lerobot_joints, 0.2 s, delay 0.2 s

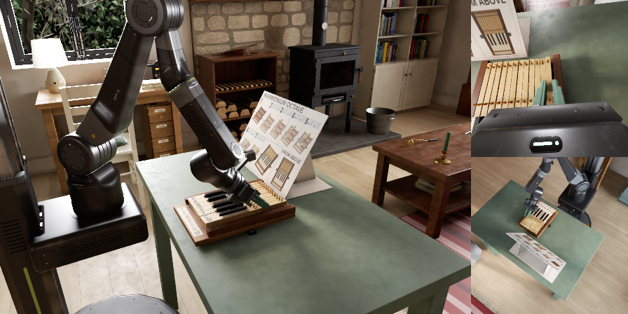R joints 44 43 104 98 28 49, 481 -249 58, 71 -3 -70, -4 -100 0, 11. Torso joints 430. Base. Camera 14 -1006 581, 42 82 -39, 89 -46 -3
{"j1.pos": 44.0, "j2.pos": 42.9, "j3.pos": 104.2, "j4.pos": 97.9, "j5.pos": 28.4, "j6.pos": 49.1, "grip.pos": 10, "t1.pos": 430.5, "forward.pos": 0.0, "left.pos": 0.0, "turn_left.pos": 0.0}

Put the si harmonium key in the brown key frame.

{"j1.pos": 43.8, "j2.pos": 42.8, "j3.pos": 104.2, "j4.pos": 98.3, "j5.pos": 28.0, "j6.pos": 48.5, "grip.pos": 24, "t1.pos": 430.4, "forward.pos": 0.0, "left.pos": 0.1, "turn_left.pos": 0.0}
